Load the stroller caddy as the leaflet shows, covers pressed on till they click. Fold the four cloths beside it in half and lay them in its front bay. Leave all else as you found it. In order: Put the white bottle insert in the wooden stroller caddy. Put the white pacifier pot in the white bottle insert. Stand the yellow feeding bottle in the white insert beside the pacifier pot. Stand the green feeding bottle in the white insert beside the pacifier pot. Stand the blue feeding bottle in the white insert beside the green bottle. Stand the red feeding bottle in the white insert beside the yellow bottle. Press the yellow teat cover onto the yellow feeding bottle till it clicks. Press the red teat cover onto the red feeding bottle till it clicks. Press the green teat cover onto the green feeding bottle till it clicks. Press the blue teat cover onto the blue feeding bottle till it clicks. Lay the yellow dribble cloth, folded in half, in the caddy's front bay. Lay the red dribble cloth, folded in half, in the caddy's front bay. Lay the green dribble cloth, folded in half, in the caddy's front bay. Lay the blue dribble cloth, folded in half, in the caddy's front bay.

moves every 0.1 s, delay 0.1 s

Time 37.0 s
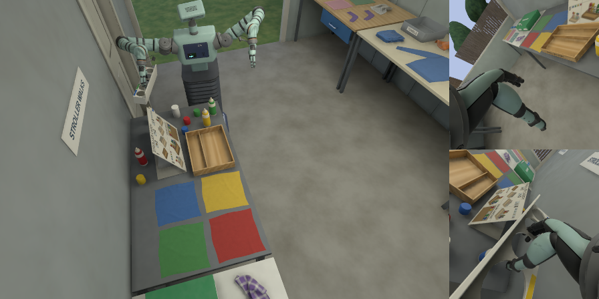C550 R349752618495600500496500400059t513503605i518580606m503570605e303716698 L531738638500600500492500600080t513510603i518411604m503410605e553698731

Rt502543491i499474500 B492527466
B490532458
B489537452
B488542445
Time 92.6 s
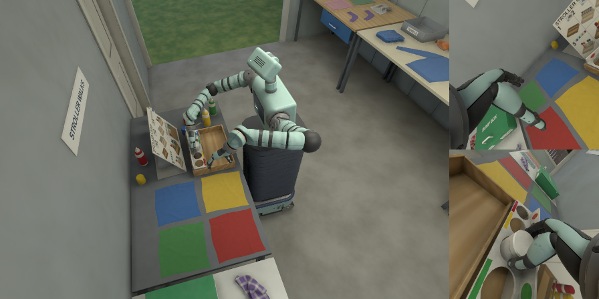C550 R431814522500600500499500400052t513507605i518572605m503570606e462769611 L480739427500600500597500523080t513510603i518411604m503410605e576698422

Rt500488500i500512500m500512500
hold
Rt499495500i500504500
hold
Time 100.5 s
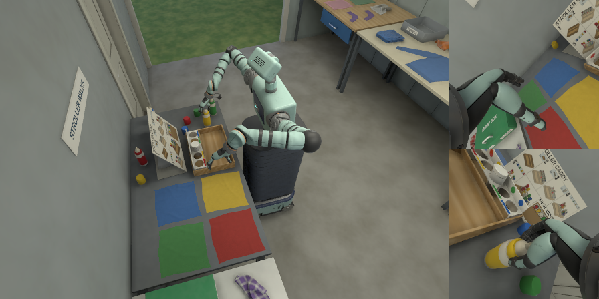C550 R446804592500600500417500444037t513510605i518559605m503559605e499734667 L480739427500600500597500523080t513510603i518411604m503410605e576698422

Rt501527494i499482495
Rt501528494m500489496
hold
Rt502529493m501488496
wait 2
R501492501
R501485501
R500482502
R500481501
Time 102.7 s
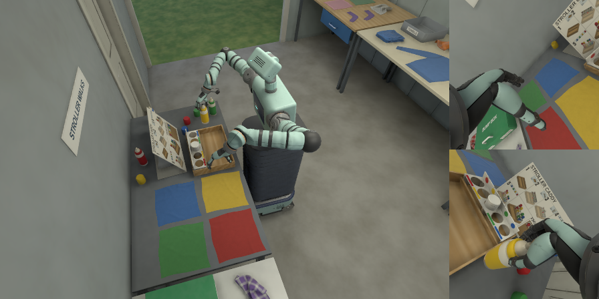C550 R446781573501600501417501444037t513510604i518559606m504559606e484736658 L480739427500600500597500523080t513510603i518411604m503410605e576698422

R505497471
R505497472
R505497472
R505497471
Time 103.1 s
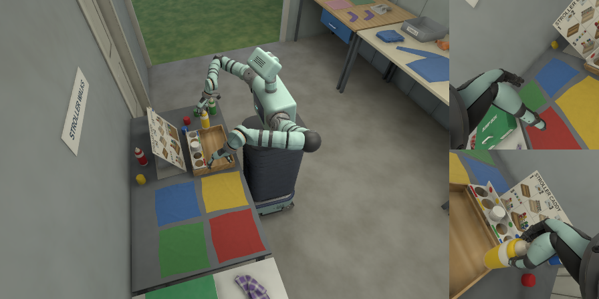C550 R448780559501600501417501444037t513510604i518559606m504559606e472741646 L480739427500600500597500523080t513510603i518411604m503410605e576698422

R505497471
R505497472
R505497472
R505497471
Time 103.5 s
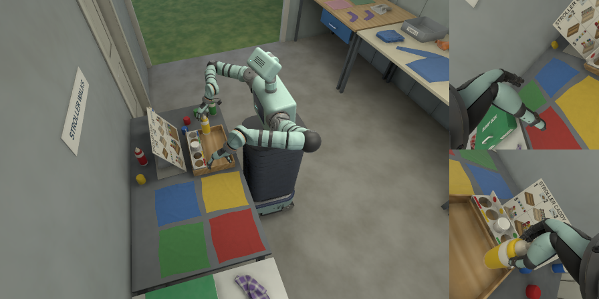C550 R449779548501600501417501444037t513510604i518559606m504559606e465742636 L480739427500600500597500523080t513510603i518411604m503410605e576698422

R504498472499502501500
R503498472499503501500
R502498472499502500500
R502498472499502500500
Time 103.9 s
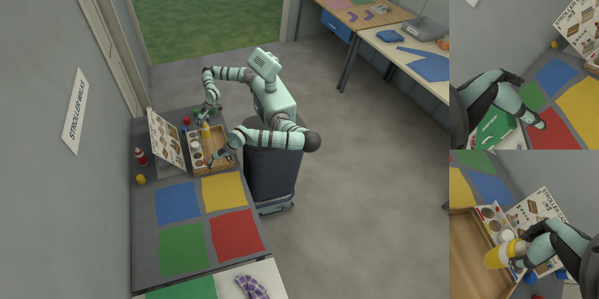C550 R450779532500600500416500446037t513510604i518559606m504559606e457742618 L480739427500600500597500523080t513510603i518411604m503410605e576698422

R502498472500503500500
R502498471500503500500
R502498471499503500500
R500498473499502501500
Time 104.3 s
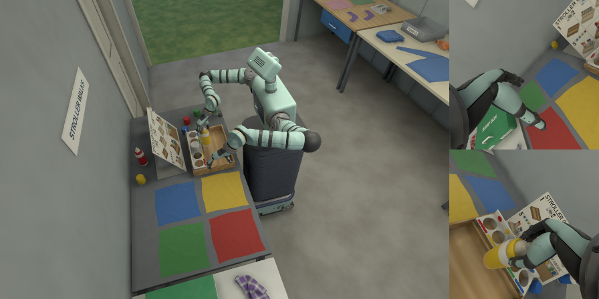C550 R450779520501600501414501449037t513510604i518559606m504559606e455741606 L480739427500600500597500523080t513510603i518411604m503410605e576698422

R490499479499501501500
R480500485
R475501487
R475502488
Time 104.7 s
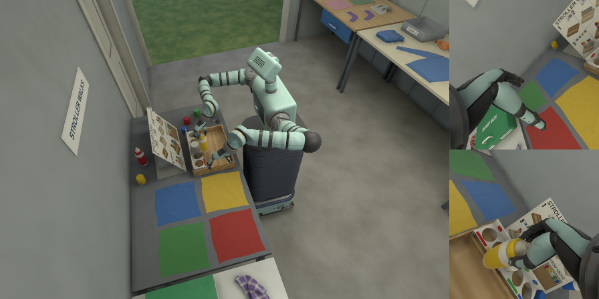C550 R445780510501600500413501451037t513510604i518559606m504559606e454742597 L480739427500600500597500523080t513510603i518411604m503410605e576698422

R483505493500500501500
R491509498
R494510500
R494510501
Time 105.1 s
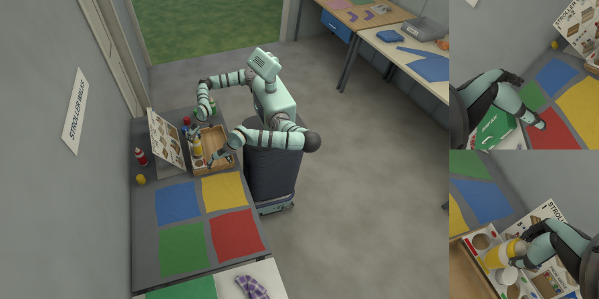C550 R437784506500600501413501451037t513510604i518559606m504559606e455746593 L480739427500600500597500523080t513510603i518411604m503410605e576698422

hold
R500500501
hold
hold
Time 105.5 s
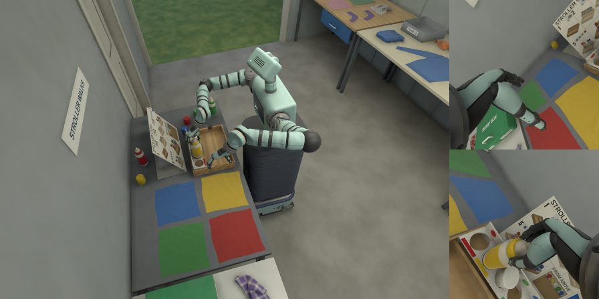C550 R435786505500600500413500451037t513510604i518559606m504559606e455747593 L480739427500600500597500523080t513510603i518411604m503410605e576698422

hold
R500498502
R499499502
R499499502
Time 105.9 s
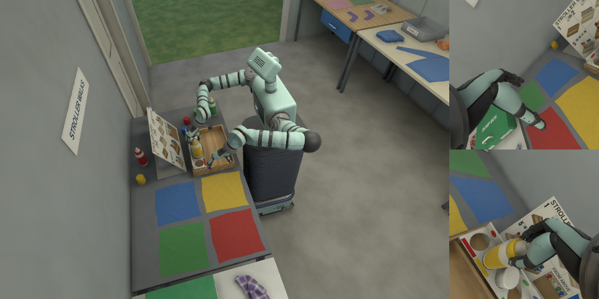C550 R435786505500600500413500451037t513510604i518559606m504559606e455747593 L480739427500600500597500523080t513510603i518411604m503410605e576698422

R499499502
R499499502
R500501501
R501503501
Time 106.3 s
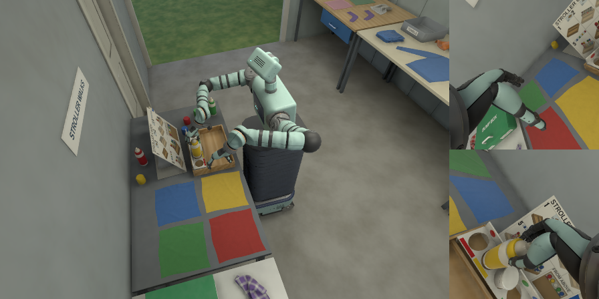C550 R434787506500600500413500451037t513510604i518559606m504559606e455748593 L480739427500600500597500523080t513510603i518411604m503410605e576698422

R501504501
R501503501
R501503502
R501504502
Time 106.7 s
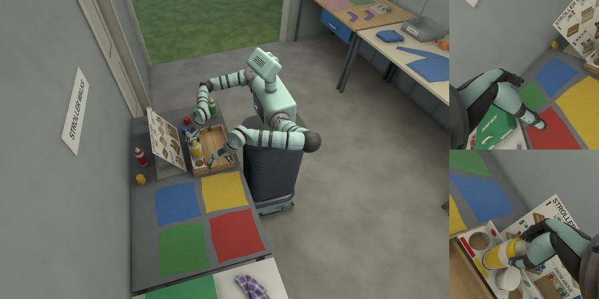C550 R434789506500600500413500451037t513510604i518559606m504559606e455749593 L480739427500600500597500523080t513510603i518411604m503410605e576698422

R501504502
R501504501
R501504501
R501503501
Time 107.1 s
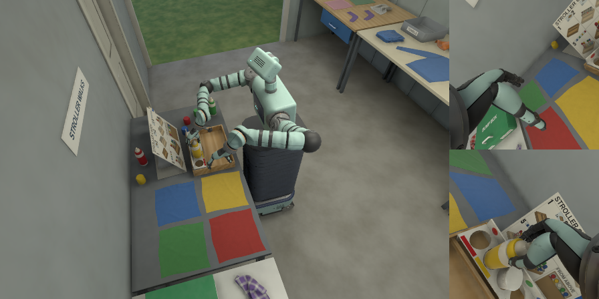C550 R434792506500600500413500451037t513510604i518559606m504559606e455751593 L480739427500600500597500523080t513510603i518411604m503410605e576698422

R501503501
R501504502500500499500
R501504502t501528494i499481494m500487495
R501503501
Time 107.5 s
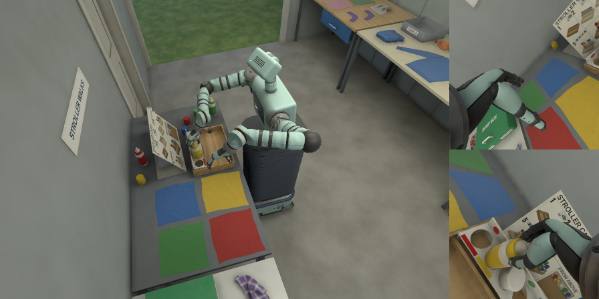C550 R434794506501600501413501451037t513510604i518559606m504559606e456752593 L480739427500600500597500523080t513510603i518411604m503410605e576698422

R501503501
R501504502
R500504502
R501503501
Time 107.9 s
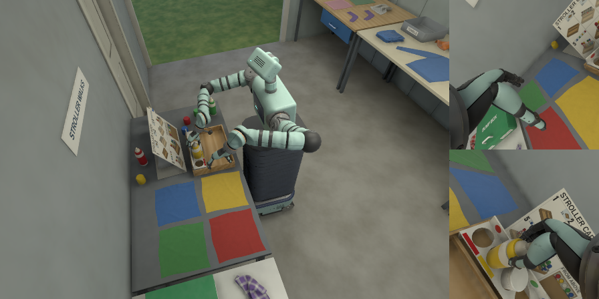C550 R435797506501600501413501451036t513510605i518559606m503558605e456754593 L480739427500600500597500523080t513510603i518411604m503410605e576698422

R501503501
R501504502
R501504502
R501503501
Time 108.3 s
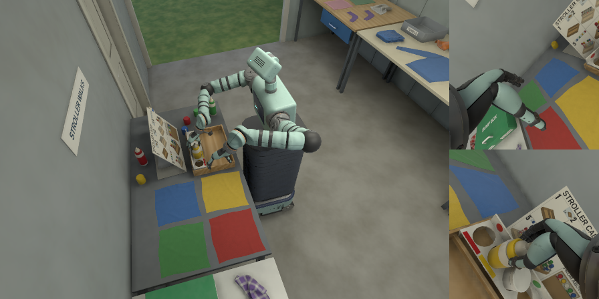C550 R435799506501600501413501451036t513510605i518559606m503558605e456756593 L480739427500600500597500523080t513510603i518411604m503410605e576698422

R500503501
R500504502
R501504502
R501503501
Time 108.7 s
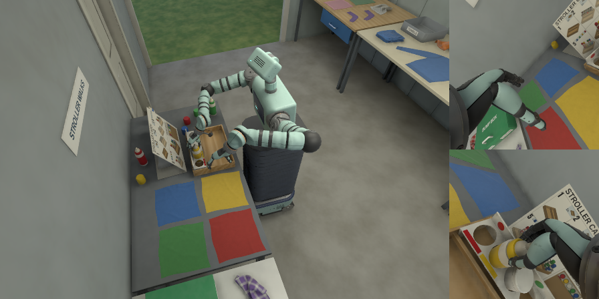C550 R434801506501600501413501451036t513510605i518559605m503558605e457757593 L480739427500600500597500523080t513510603i518411604m503410605e576698422

R501498502
hold
R500498501
hold
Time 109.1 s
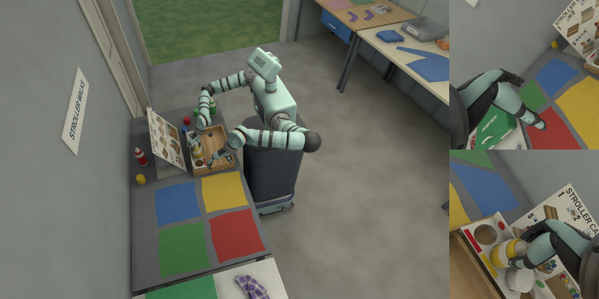C550 R435801506501600501413501451036t513509605i518559605m503558605e457757593 L480739427500600500597500523080t513510603i518411604m503410605e576698422

hold
hold
R501499501t500519497i500488497m501492497
Rt500505500i500497500m500498500
Rt500499500i500501500m500501500
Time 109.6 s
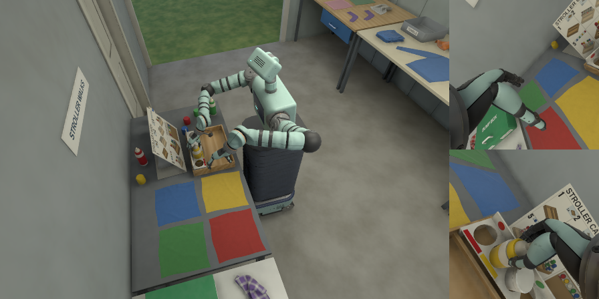C550 R434801506501600501413501451037t513509605i518559605m503558605e457757593 L480739427500600500597500523080t513510603i518411604m503410605e576698422

Rt500499500i499502500m500502500
Rt500499500i500502500m500502500
Rt500498500i500502500m500502500
Rt500495500i500509500m500509500
Rt500492499i500515499m500514499
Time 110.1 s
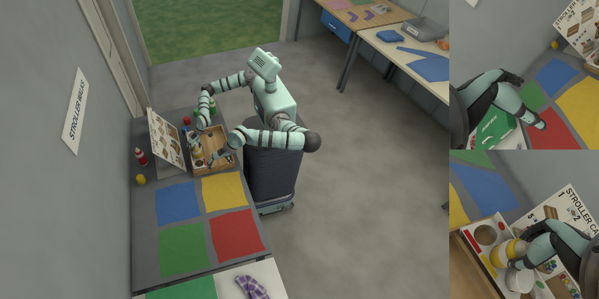C550 R434801506501600501413501451043t513506605i518562606m503562606e457757593 L480739427500600500597500523080t513510603i518411604m503410605e576698422

Rt500489499i500517499m501517499
Rt500492500i500513500m501514500
Rt500497500i500507500
hold
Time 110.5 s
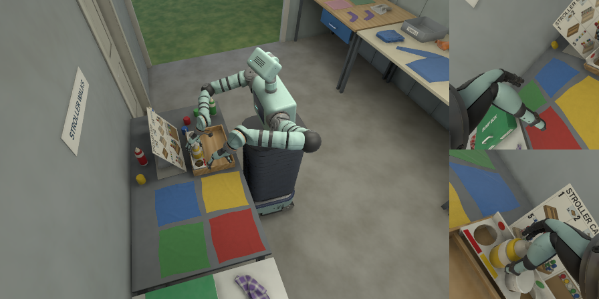C550 R434801506501600501413501451073t513495604i518581605m503580605e457757593 L480739427500600500597500523080t513510603i518411604m503410605e576698422

hold
hold
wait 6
R501483502
R502467502
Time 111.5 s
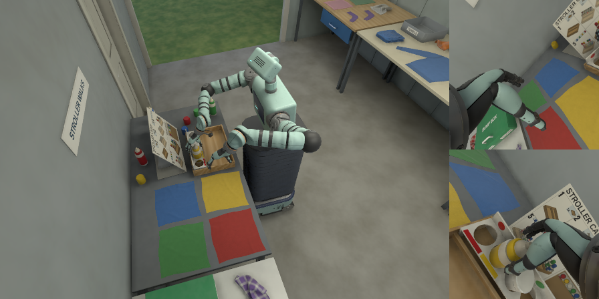C550 R435799506501600500413501451073t513497604i518582605m504582606e456755593 L480739427500600500597500523080t513510603i518411604m503410605e576698422

R502463502
R502465504
R502478516500498500500
R502492530500495500500
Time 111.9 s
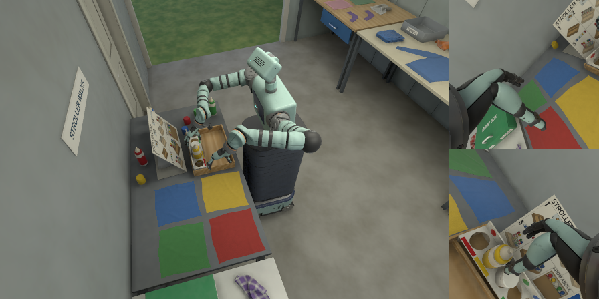C550 R435786507501600500413501451073t513497604i518582605m504582606e455748594 L480739427500600500597500523080t513510603i518411604m503410605e576698422

R501498536500494500500
R502499537500495500500
R502500537500495500500
R502500536500494500500
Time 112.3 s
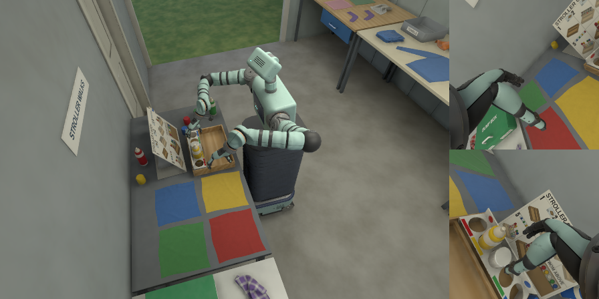C550 R436785524500600500418500443073t513497604i518582605m504582606e457748613 L480739427500600500597500523080t513510603i518411604m503410605e576698422

R502499536500494499500
R502499536500495499500
R502500537501495500500
R502499536501494500500
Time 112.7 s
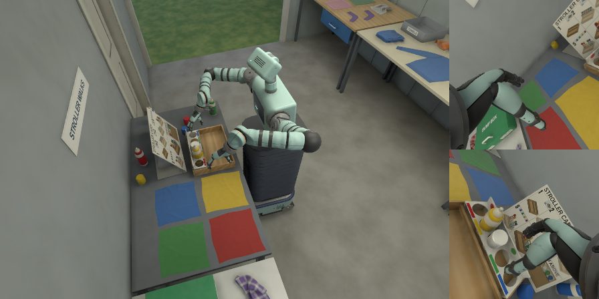C550 R437785540499600500423500436073t513497604i518582605m504582606e462748630 L480739427500600500597500523080t513510603i518411604m503410605e576698422

R502499536500494500500
R501499536500495500500
R501499536500495499500
R502500536500494499500
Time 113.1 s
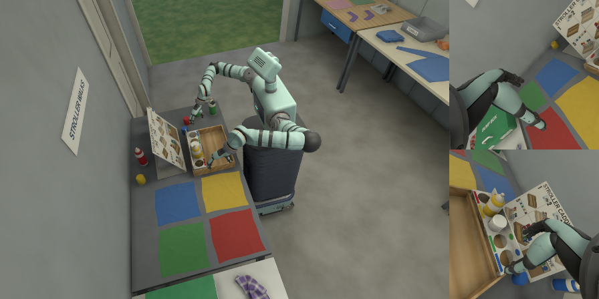C550 R438784555499600500429499430073t513497604i518582605m504582606e472745645 L480739427500600500597500523080t513510603i518411604m503410605e576698422

R502500536500494500500
R503499536500495500500
R506500537500496499500
R509501538
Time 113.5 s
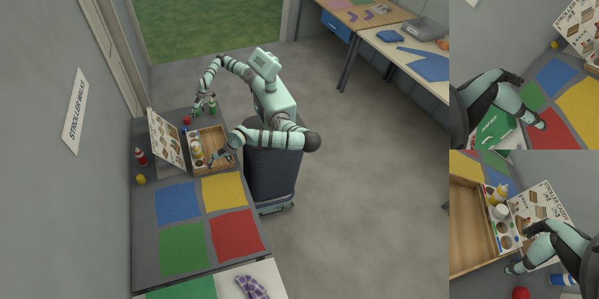C550 R440785571500600499435499424073t513497604i518582605m504582606e484738658 L480739427500600500597500523080t513510603i518411604m503410605e576698422

R511502538500498500500
R511502539
R511502539501498499500
R511502538501498499500
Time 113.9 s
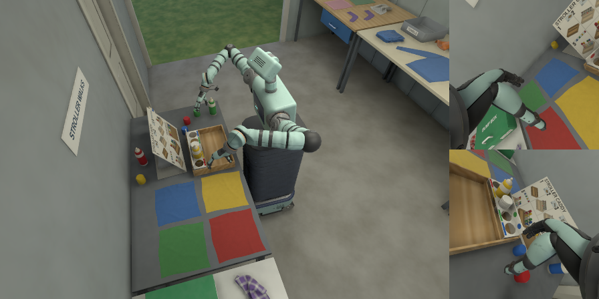C550 R445786588499600500437499422073t513497604i518582605m504582606e500726666 L480739427500600500597500523080t513510603i518411604m503410605e576698422

R511503538500498499500
R511503539500498499500
R511502539500498500500
R511502539500498500500
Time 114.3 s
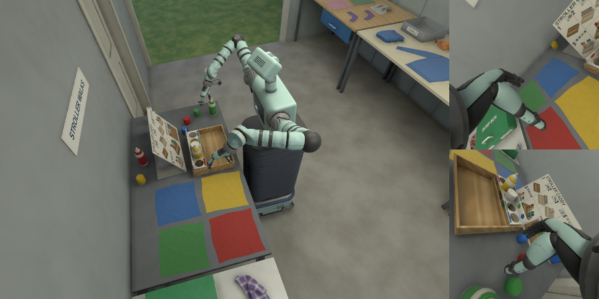C550 R450787604500600499439499421073t513497604i518582605m504582606e513710665 L480739427500600500597500523080t513510603i518411604m503410605e576698422

R510501539500498500500
R510502537500498500500
R508509525
R504515512
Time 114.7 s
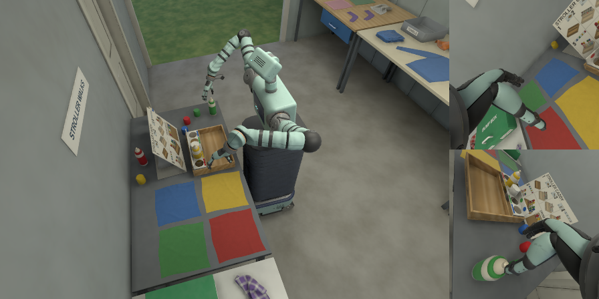C550 R454789618499600499441499420073t513497604i518582605m504582606e521705665 L480739427500600500597500523080t513510603i518411604m503410605e576698422

R503518506
R502518505
R502517506
R503517506
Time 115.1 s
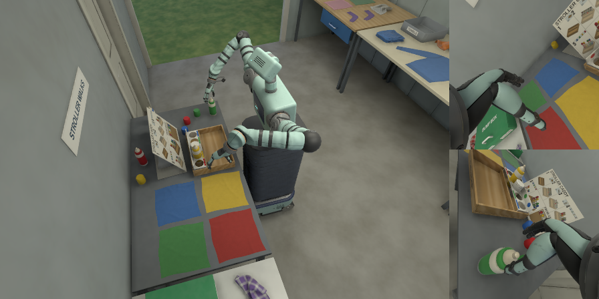C550 R455797620500600499441499419073t513497604i518582605m504582606e518709666 L480739427500600500597500523080t513510603i518411604m503410605e576698422

R503517506
R503516506
R502510504
hold
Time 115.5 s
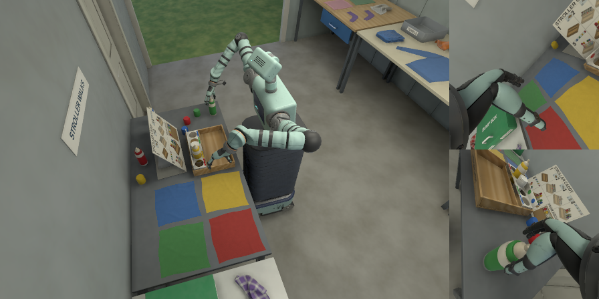C550 R456804621500600499441499419073t513497604i518582605m504582606e515712667 L480739427500600500597500523080t513510603i518411604m503410605e576698422

hold
hold
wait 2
R501500504
hold
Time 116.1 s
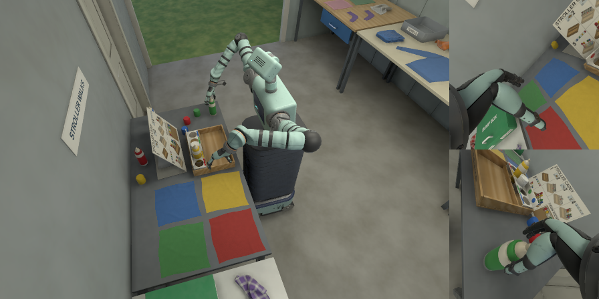C550 R456804621500600500441499419073t513497604i518582605m504582606e516712667 L480739427500600500597500523080t513510603i518411604m503410605e576698422

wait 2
Rt500507500i500495500m500496500
hold
Rt500506500i500495500m500496500
Rt500506500i500495500m500496500
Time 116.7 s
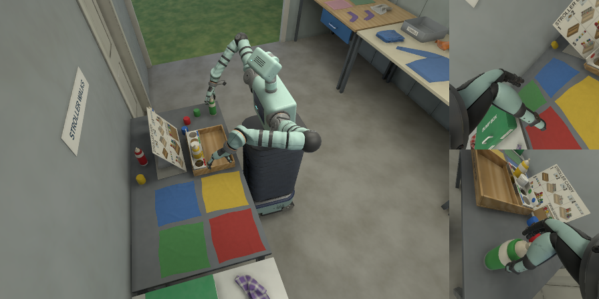C550 R456804621500600500441499419062t513503604i518577605m504578606e516712667 L480739427500600500597500523080t513510603i518411604m503410605e576698422

Rt500506500i500495500m500495500
Rt500506500i500495500
Rt500505500i500495500m500495500
Rt499500500i500495500m500495500
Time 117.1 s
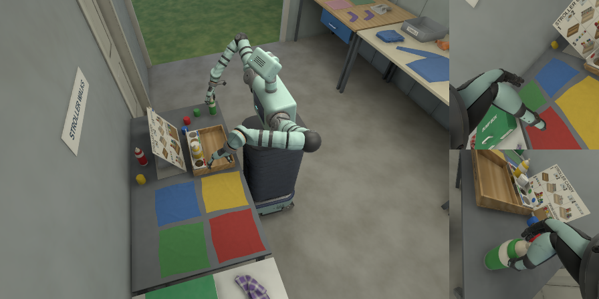C550 R456804621500600500441499419051t513509604i518571605m504573606e516712667 L480739427500600500597500523080t513510603i518411604m503410605e576698422

Rt500499500i500495500m500495500
Ri500495500m500495500
Ri500495500m500495500
Ri500495500m500495500
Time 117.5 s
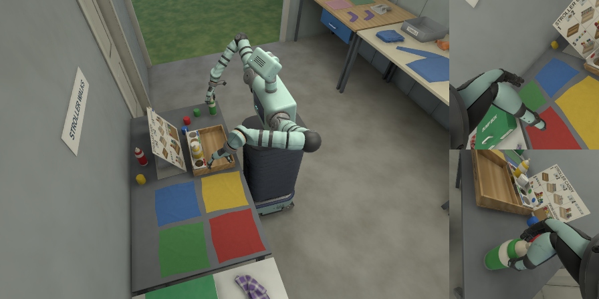C550 R456804621500600500441499419046t513507604i518565605m504567606e516712667 L480739427500600500597500523080t513510603i518411604m503410605e576698422

Ri500495500m500494500
Ri500495500m500494500
Ri500495500m500494500
Ri500500499m500494500
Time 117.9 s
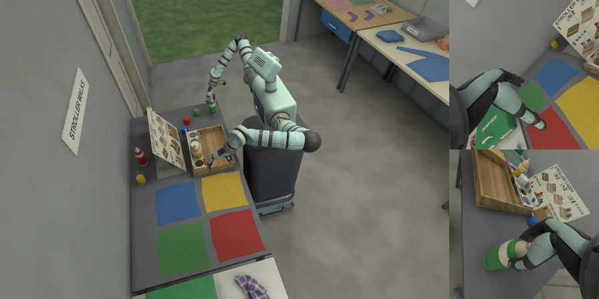C550 R456804621500600500441499419041t513507604i518561606m504561606e516712667 L480739427500600500597500523080t513510603i518411604m503410605e576698422

Rt500502500i500499499m500499499
Rt500514499i500493498m500497498
Rt501524497i499486497m500494497
Rt501522497
Rt501521497i499486497m500492498
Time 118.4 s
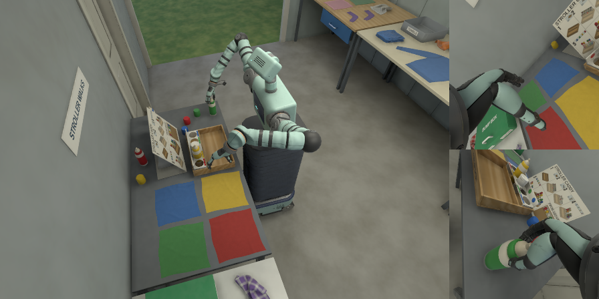C550 R456804621500600500441499419038t513509604i518559605m504560605e516712667 L480739427500600500597500523080t513510603i518411604m503410605e576698422

Rt502522497
Ri500485496
Rt502523496
hold
Rt501524496i499485496
Ri499484495m500491497
Rt501525495
hold
Rt502526495i498483495m501491497
hold
R500496502t502527494
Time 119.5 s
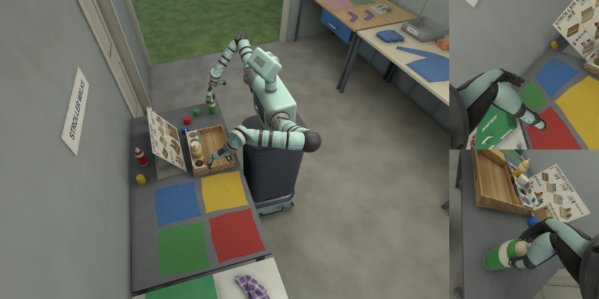C550 R456804621500600500441499419037t513509604i518559605m503559605e516712667 L480739427500600500597500523080t513510603i518411604m503410605e576698422

R500489502t502528494i499482495
R501483502t502529494i500481494m501490497
R501482502
R500479499
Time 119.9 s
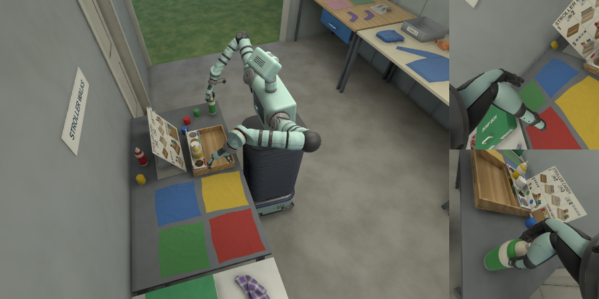C550 R456799622500600500441500419037t513509605i518559605m504559606e518710666 L480739427500600500597500523080t513510603i518411604m503410605e576698422

R498474495500499500500
R496471492
R495471491
R495477487500501499500
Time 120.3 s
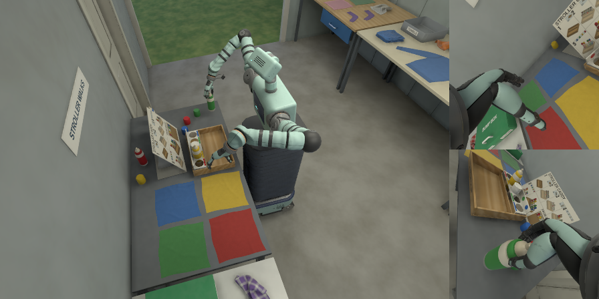C550 R455788618500600500441500419037t513509605i519558605m504559606e521705665 L480739427500600500597500523080t513510603i518411604m503410605e576698422

R494487478500502500500
R493495472500503500500
R493497471499503500500
R494497471499503500500
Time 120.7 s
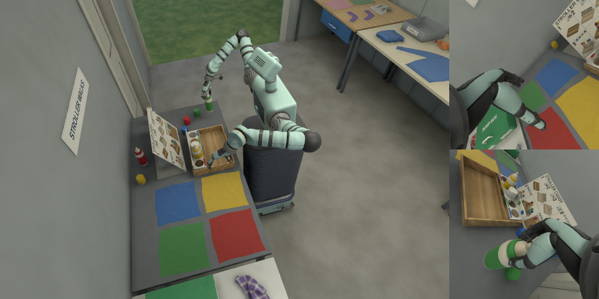C550 R451783606500600501438501421037t513509605i519558605m504559606e516706664 L480739427500600500597500523080t513510603i518411604m503410605e576698422

R494497471500503500500
R494496471499503500500
R494496471499504501500
R493496471499504501500
